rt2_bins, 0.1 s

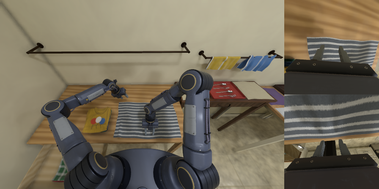R 299 -54 877, -38 0 -93, -1 -100 0, 44. L 596 160 937, 24 -33 -91, 0 -94 34, 45. Base. Head 0 49. Camera 52 1 1597, 66 0 -75, 0 -100 0

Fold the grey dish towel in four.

0 128 128 128 128 128 128 154 128 128 128 128 128 128 151 128 128 128 128 128
